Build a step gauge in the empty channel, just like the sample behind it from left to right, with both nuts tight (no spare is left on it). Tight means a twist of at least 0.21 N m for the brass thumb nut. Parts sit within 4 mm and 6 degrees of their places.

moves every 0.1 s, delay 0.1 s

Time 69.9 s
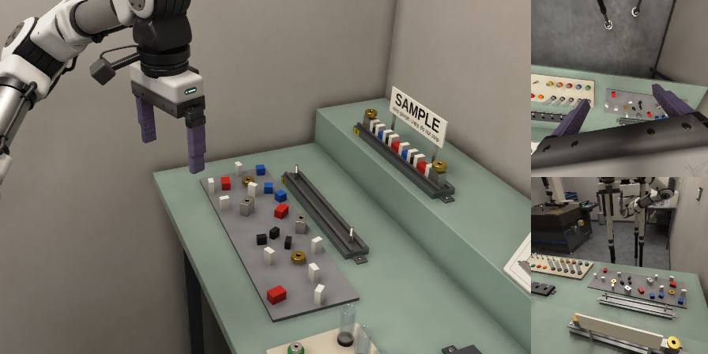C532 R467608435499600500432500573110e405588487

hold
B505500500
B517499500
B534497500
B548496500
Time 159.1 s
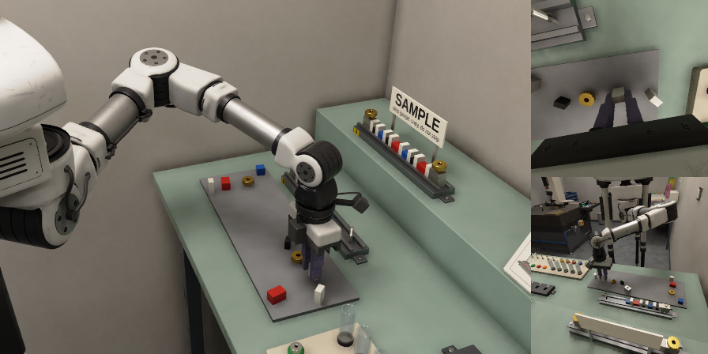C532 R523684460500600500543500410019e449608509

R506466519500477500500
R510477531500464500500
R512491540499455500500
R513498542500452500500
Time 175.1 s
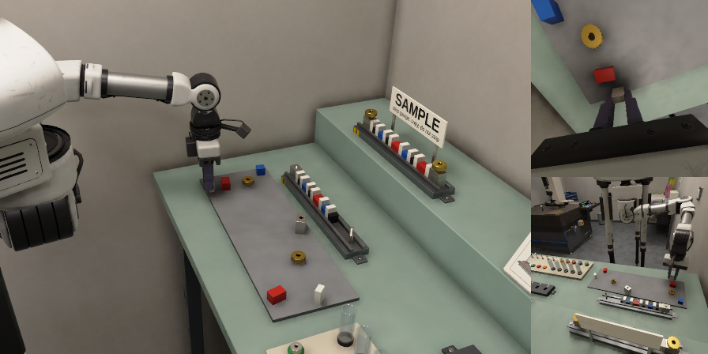C532 R468685536500600500522500402019e383611509

R516466492500487500500
R531476484500479500500
R544489477500469500500
R552496474500460499500e544493510
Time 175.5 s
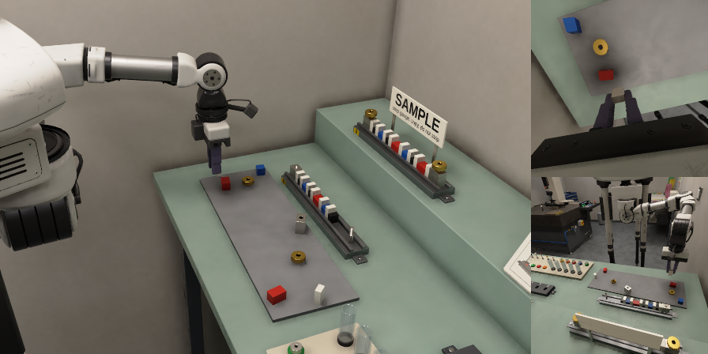C532 R474673533500600500538500408019e388604509

R554499473500455499500
R553500473499453499500
R551500474499453499500
R551499474500452499500
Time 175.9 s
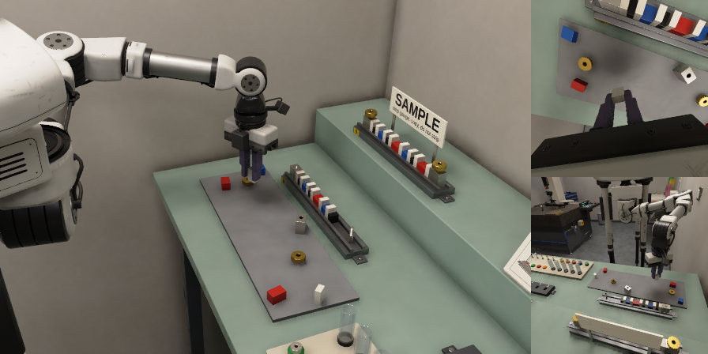C532 R495672522500600500583500445019e407601512

R553499473500453500500
R556499472500454499500
R554500473500460499500
R549500475500469499500
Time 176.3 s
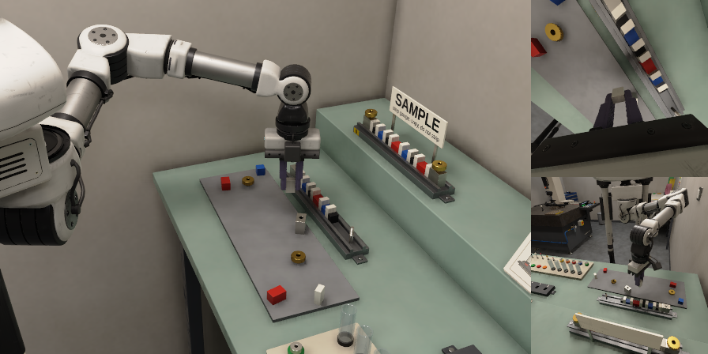C532 R517672511500600500600500507019e428598511

R542500478499480499500
R535502482500490500500
R525505487500497500500
R515508493
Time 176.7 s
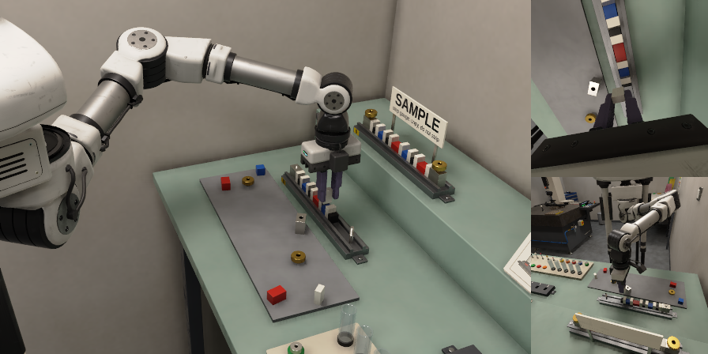C532 R535673502500600500592500538019e446598507

R506507498
hold
hold
hold
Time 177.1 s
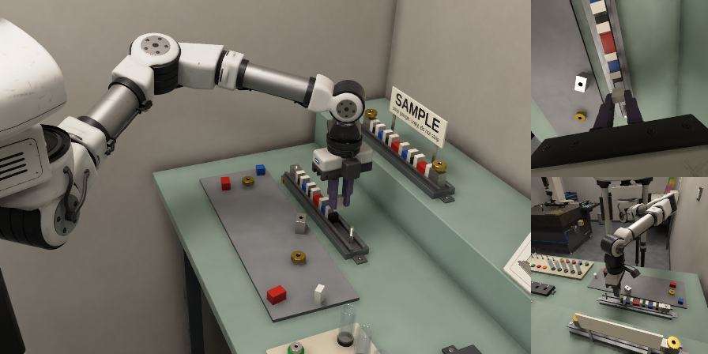C532 R539675500500600500592500538019e450600506

R500500500
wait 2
R500506500
R500512500
R500517500
R500518500
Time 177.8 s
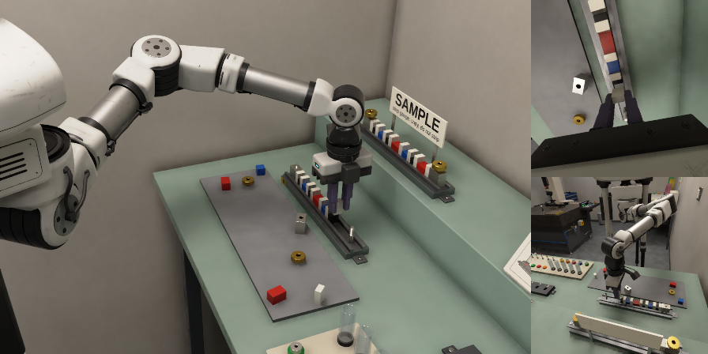C532 R539678500500600500592500538019e450601506

R500517500
R500513500
R500508501
R499504502
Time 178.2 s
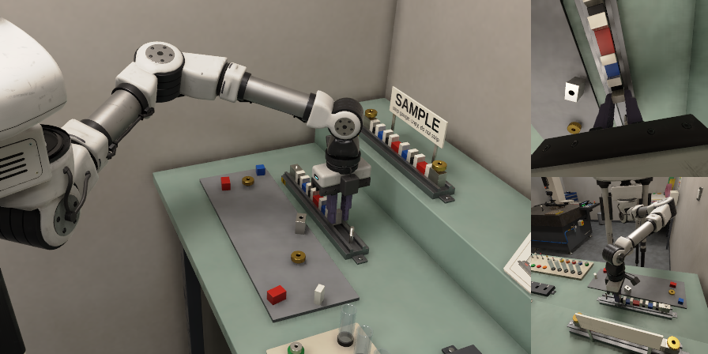C532 R539684500500600500592500538019e451604507

R499502502
hold
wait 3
R500500501500500500514
R500500501500500500513
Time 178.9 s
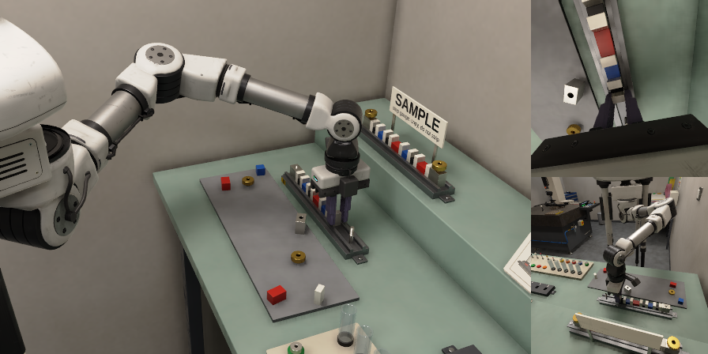C532 R539685501500600500592500538019e451605507

hold
hold
hold
hold
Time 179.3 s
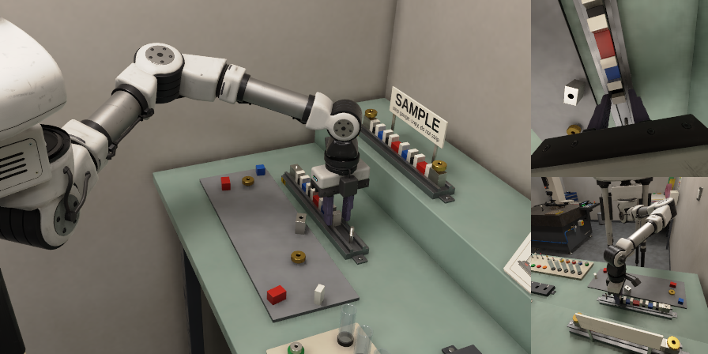C532 R539685501500600500592500538032e451605507

R500499499
R500491499
R499483498500501500500
R493476489500509500500
R485476476500518500500
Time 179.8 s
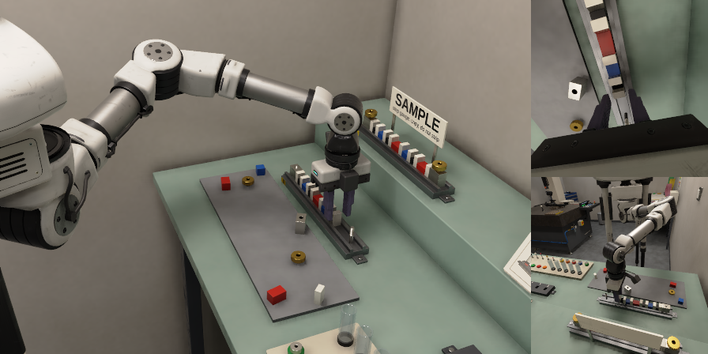C532 R538681501500600500593500537032e450603507

R477483462501530500500
R471493452500540500500
R469499448500546501500e485499505
R469501448500548501500
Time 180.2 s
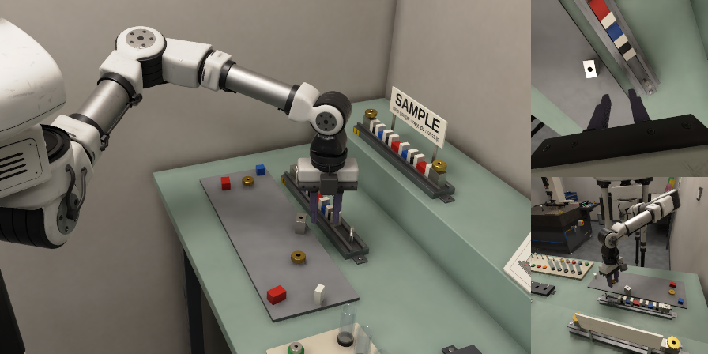C532 R529675485501600500600499492032e444597507

R468501447500549501500
R467501446500547501500
R468501448500540501500
R472502453500530500500
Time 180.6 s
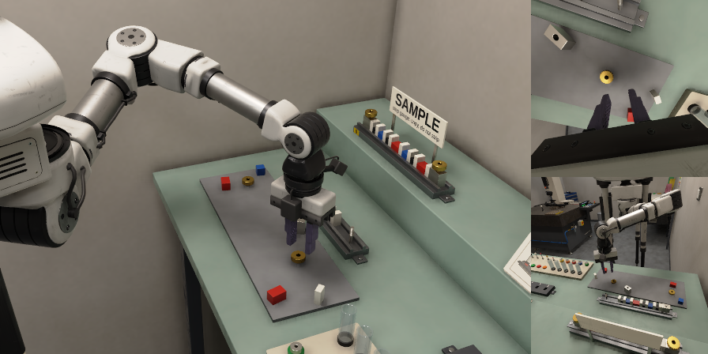C532 R516675463500600501574500432032e440597508

R476504461499517500500
R481507469
R488510480499501501500
R495511490
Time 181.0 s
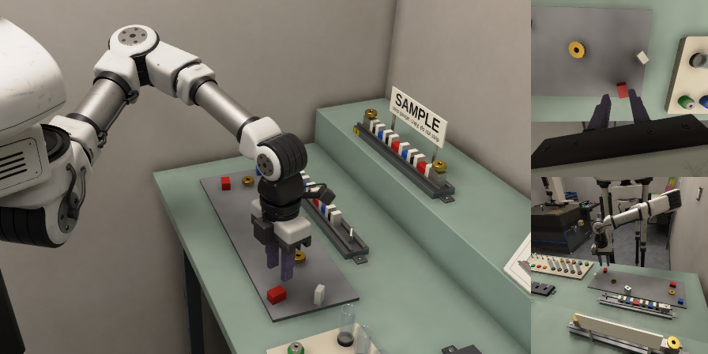C532 R507677448501600500558500418032e442597508

R499507497
hold
hold
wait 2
R500505501
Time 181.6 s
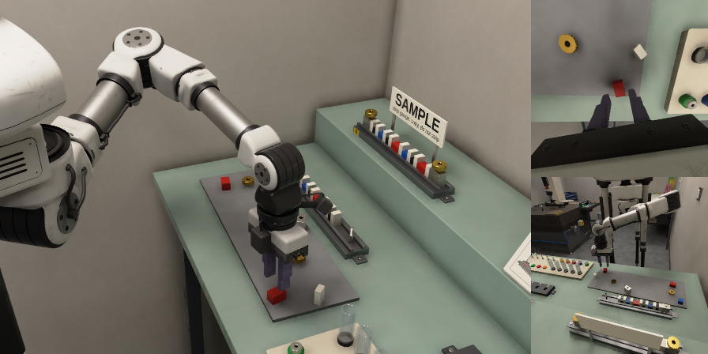C532 R506679447500600500558500418032e443598508

R500511501
R500516501
R500518500
R500515500
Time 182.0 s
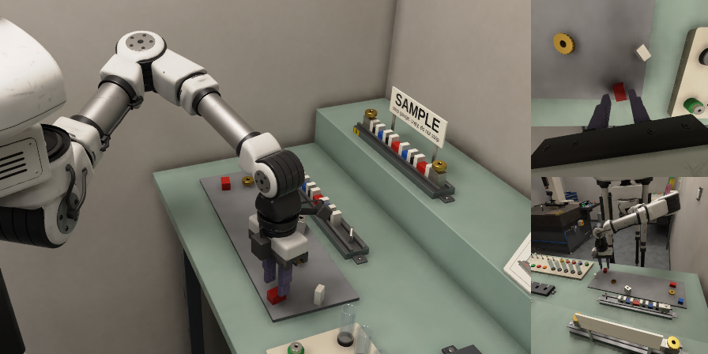C532 R506684447500600500558500418032e444600508

R500510500
R500505500
hold
R500500500
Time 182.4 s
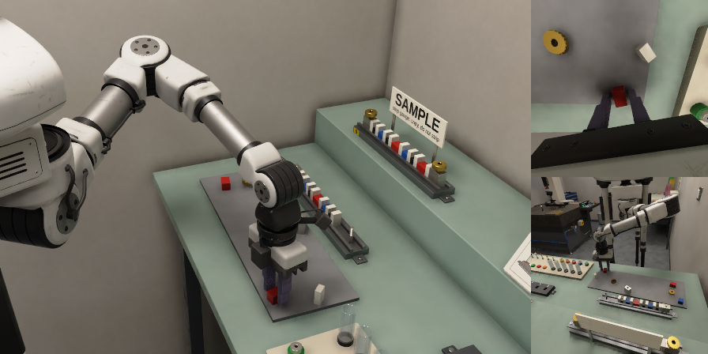C532 R506687447500600500558500418032e445602508

hold
hold
R500500500500500500479
hold
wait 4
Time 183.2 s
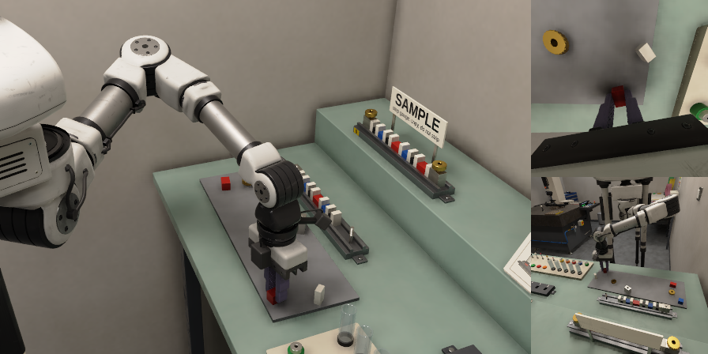C532 R506687447500600500558500418019e445602508

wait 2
R500495500
R500487500
R502475503500498500500
R505465508500493500500e489489500
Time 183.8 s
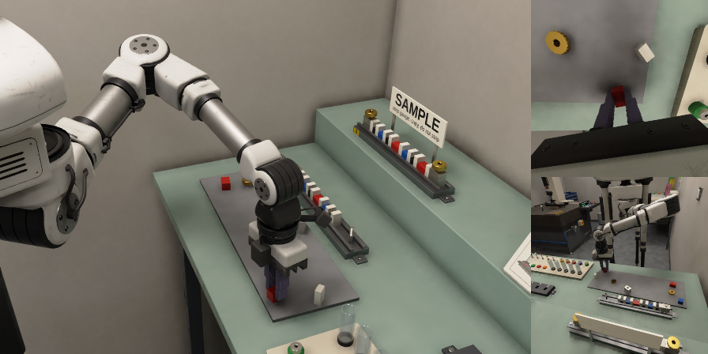C532 R506685447500600500558500418019e445601508

R514467519500482500500e490503504
R524479534500470500500e493508505
R531492545500460500500e497506503
R533497549500454500500e501498499
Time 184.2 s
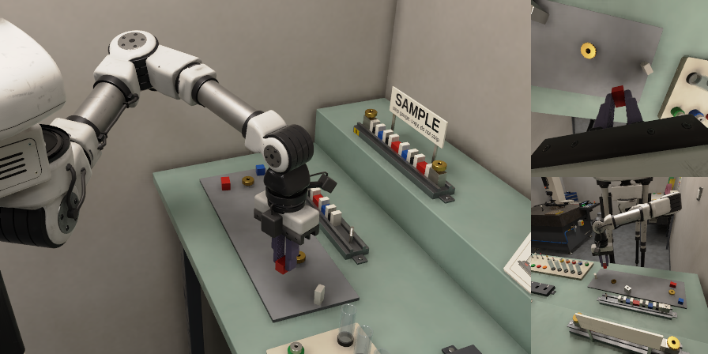C532 R512673455500600500575500434019e441600509

R534499549500451500500
R535499550500450500500
R535500550500453499500
R534500550501459499500
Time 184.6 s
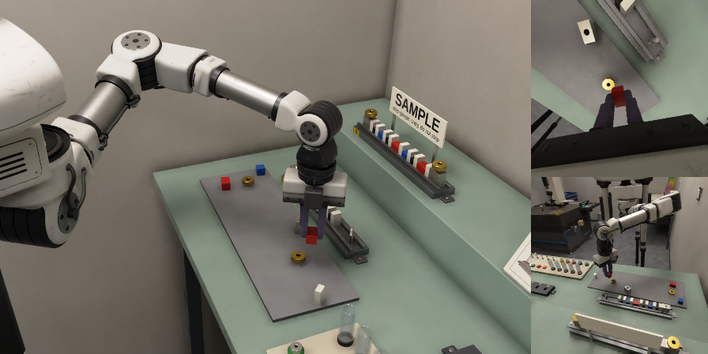C532 R525673475499600499600501495019e443600508

R531501545501471499500
R526502537501484499500
R519505526
R511508516500499500500
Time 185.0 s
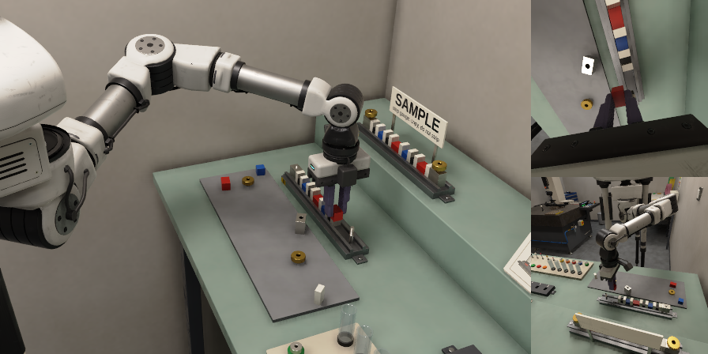C532 R537673493500600500593500537019e449601507

R505508507500500500500
R502505502
R501501500
hold
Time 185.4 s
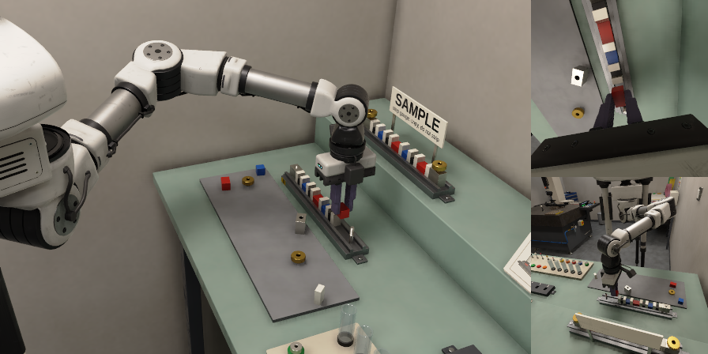C532 R540676497500600500592500539019e451604506

hold
hold
R500506500
R501512499
R501518499
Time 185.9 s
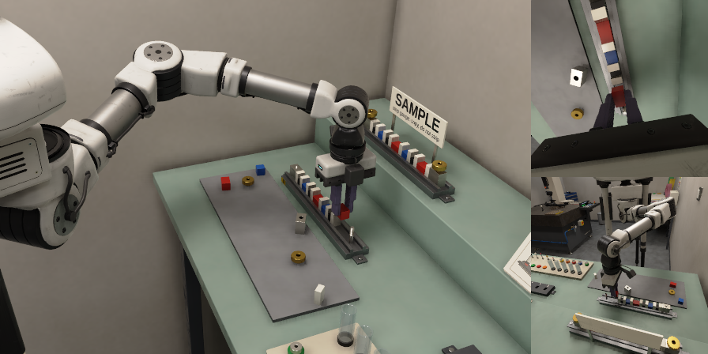C532 R540677497500600500592500538019e451604506

R501519500
R500517500
R500512500
R499508501
